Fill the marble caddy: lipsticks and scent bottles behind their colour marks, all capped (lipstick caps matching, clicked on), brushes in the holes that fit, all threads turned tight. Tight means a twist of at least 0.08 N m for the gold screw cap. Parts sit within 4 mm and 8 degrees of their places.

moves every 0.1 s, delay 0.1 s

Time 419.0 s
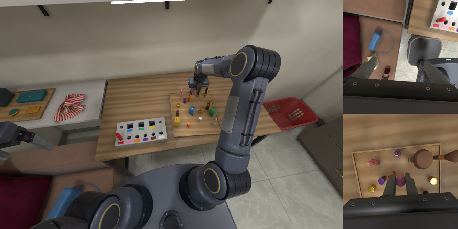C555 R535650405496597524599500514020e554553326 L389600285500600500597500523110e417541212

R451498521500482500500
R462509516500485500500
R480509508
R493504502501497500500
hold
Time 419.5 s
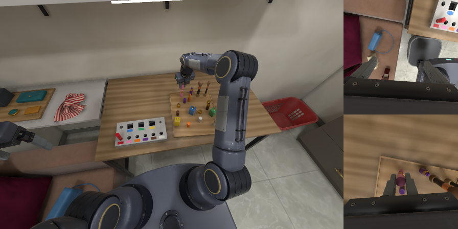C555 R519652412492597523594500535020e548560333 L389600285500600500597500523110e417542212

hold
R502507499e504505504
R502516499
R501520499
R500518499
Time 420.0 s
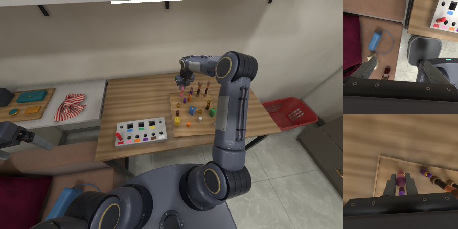C555 R519658412492597523594500535020e549562334 L389600285500600500597500523110e417542212

R501516499
R501514498
R502511498
R502511497
R502514498
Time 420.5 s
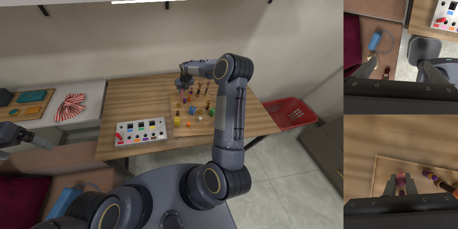C555 R519662413491597524594500535020e549564337 L389600286500600500597500523110e417542212

R502517497
R503517497498500500500
hold
hold
hold
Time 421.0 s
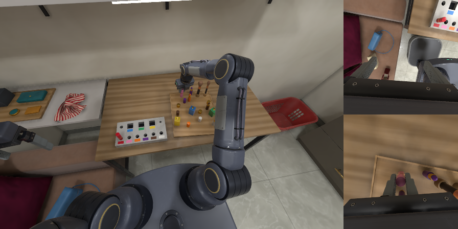C555 R519662413491596525594500535020e549565337 L389600286500600500597500523110e417541213

R500493497498499499500
R497471494498498499500
R486453486500495500500
R476452473500492500500
R467460463500491500500
R462470459500491500500
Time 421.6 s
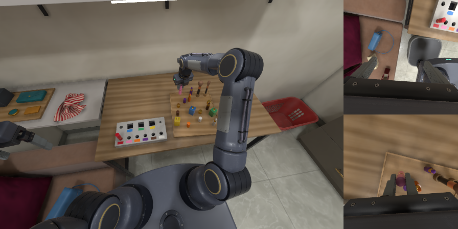C555 R512646404490597522591500543020e548553326 L389599285500600500597500523110e417542212

R460480457500491500500
R458484454499491500500
R457488453499491500500
R457491453500491500500
R458495454500491500500
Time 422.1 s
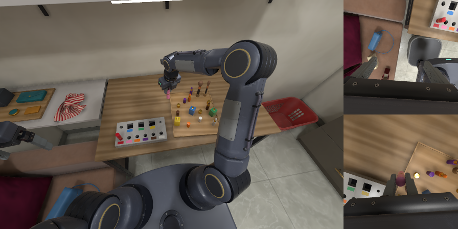C555 R491637382486597520583500556020e543544316 L389600285500600500597500523110e417541212

R457497453500491500500
R457500453500492501500
R458502454500492501500
R459504454499491500500
R459506454499491500500
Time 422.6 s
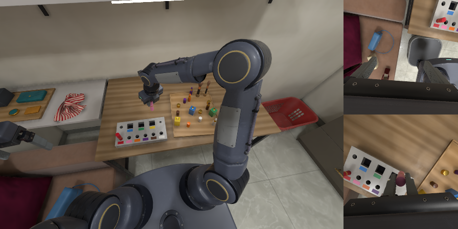C555 R465637356483597518572500570020e534541310 L389600285500600500597500523110e417541212

R459510454500491500500
R459513454500491500500
R460519456500491501500
R463524459500492501500
R474528470500493501500
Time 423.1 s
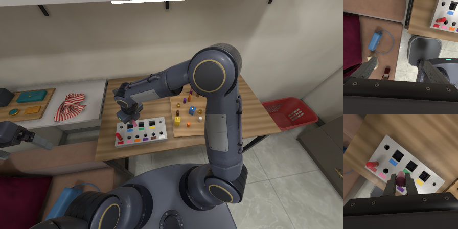C555 R446644336481597515561500579020e518544307 L389600285500600500597500523110e417541212

R484528480500494500500
R493519491
R499506497
hold
hold
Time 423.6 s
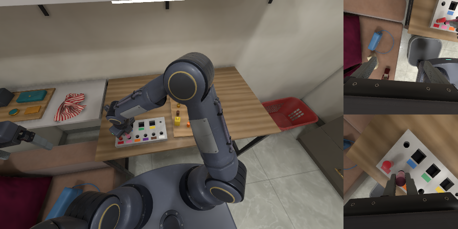C555 R440654328480597514556500583020e511547308 L389600285500600500597500523110e417541212

hold
hold
hold
R502499500
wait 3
R501503499
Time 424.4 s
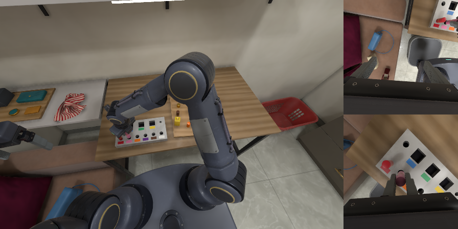C555 R440653329480597514556500583020e511547308 L389600285500600500597500523110e417541212

R501506499
R501508499
R500509499
R501510499500499501500
R501510499
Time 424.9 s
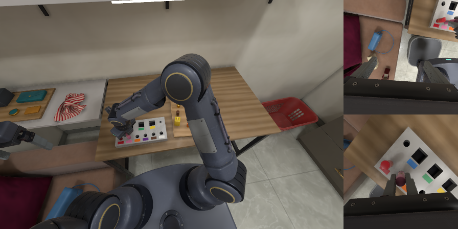C555 R440658329480597513555500583020e509549308 L389600285500600500597500523110e417541212

R501509500
R501507500
hold
R501501499
hold
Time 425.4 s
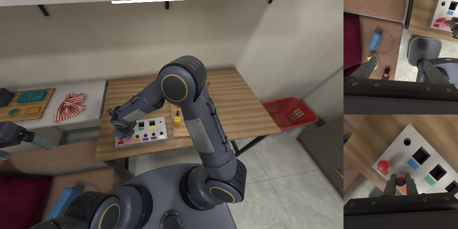C555 R440661329479597513555500583020e507550309 L389600285500600500597500523110e417541212

hold
R501499499500500500513
hold
R501498500
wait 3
R501500499
R501499499
R501498499
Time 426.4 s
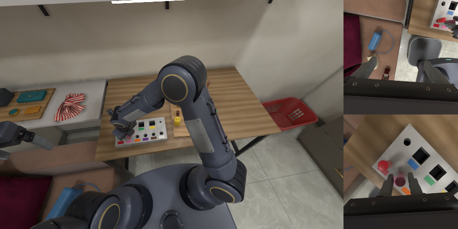C555 R440661329479597513555500583033e507550309 L389600285500600500597500523110e417541212

R501493499
R501480500
R505468501
R526469505499500498500
R549478510498500496500
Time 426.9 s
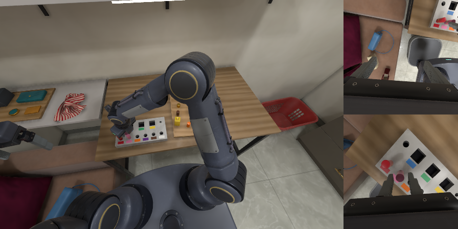C555 R443651329480597513555500583033e515545308 L390600285500600500597500523110e417541212

R563489515497500496500
R565495516497500496500
R565499515497500495500
R565501514497500495500
R565503514497500495500
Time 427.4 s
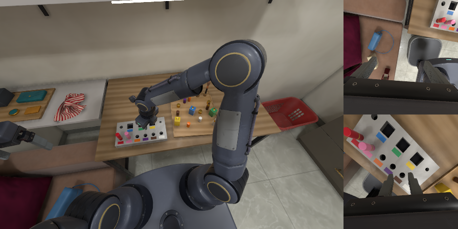C555 R479648338488599507555500583033e538540308 L389600285500600500597500523110e417541212

R564504515497500495500
R565504516497500495500
R566505516497500495500
R566507515498500495500
R563508514498500496500
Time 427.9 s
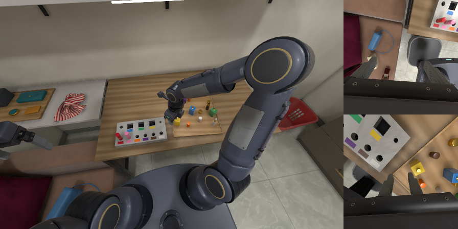C555 R509651345496600503555500584033e555539306 L389600285500600500597500523110e417541212

R553509512498501496500
R541509509498501497500
R523506505499500498500
R509502502
hold
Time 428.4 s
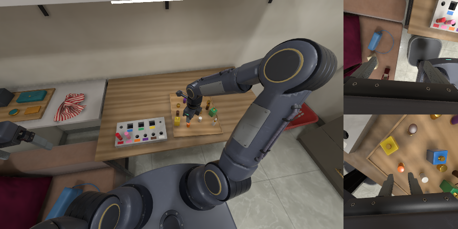C555 R527655349499600500555501583033e561540306 L389600285500600500597500523110e417541212

hold
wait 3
R499499499
hold
hold
hold
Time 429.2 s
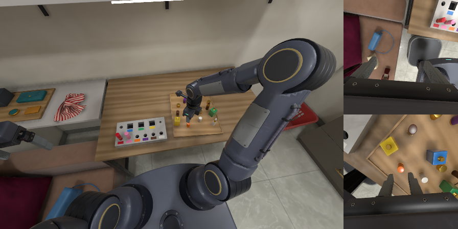C555 R526654349500600500555500583033e561540306 L389600285500600500597500523110e417541212

R501520499
R501539499
R501545499
R500535500
R500521499
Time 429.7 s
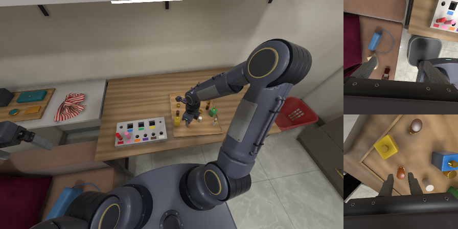C555 R527669349500600500555501583033e556546317 L389600285500600500597500523110e417541212

hold
hold
hold
R501501500500500500467
R501502500
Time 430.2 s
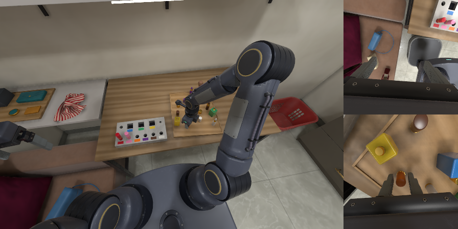C555 R526672349500600500555500583033e555547319 L389600285500600500597500523110e417541212

hold
hold
hold
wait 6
R500497499
R500485501500499500500
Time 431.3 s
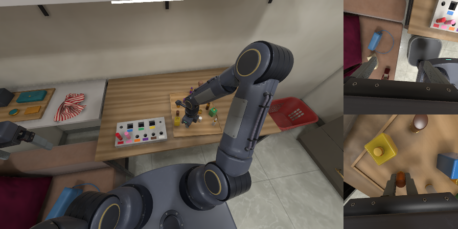C555 R527673349500600500555500583020e555547319 L389600285500600500597500523110e417541212

R501471505500497500500
R503463519500494500500
R504463535500490500500
R505468548500488500500
R506475553500488500500
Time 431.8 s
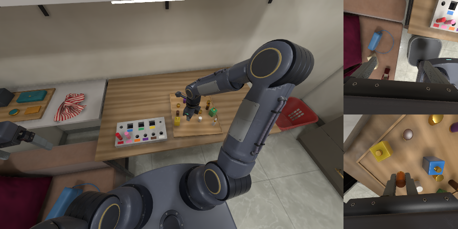C555 R528656362500600500544500590020e560545314 L389600285500600500597500523110e417541212

R506481556500488500500
R507486557501488500500
R506491557501489500500
R506495556501489500500
R505504547501490500500
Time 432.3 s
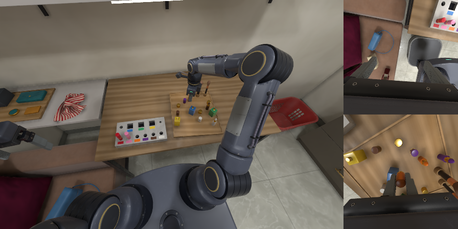C555 R531649392500600499524501597020e559556328 L389600285500600500597500523110e417541212

R504510534501492500500
R503508518
R502502506501499500500
hold
R500499499
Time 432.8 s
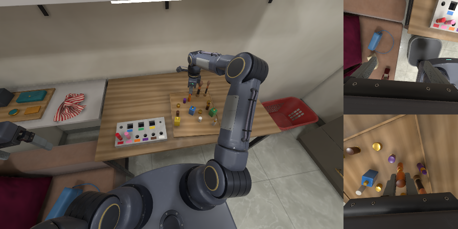C555 R532652401500600500517500599020e558563334 L389600285500600500597500523110e417542212

R500501499
R500508498
R500515497
R500519498
R500518499
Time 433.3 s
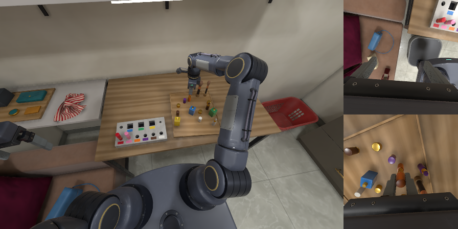C555 R532658401500600500517500598020e557565335 L389600285500600500597500523110e417541212

R500516499
R500513499
R501512498e503507504
R501511498
R502514498
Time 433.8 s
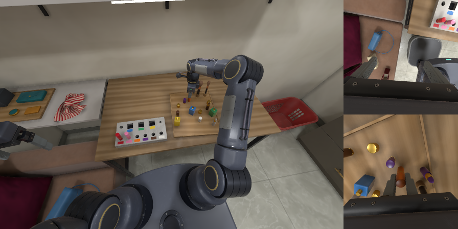C555 R532663401500600501517499599020e558567337 L389600285500600500597500523110e417541212

R502516498
hold
hold
hold
R501492498
R499467497
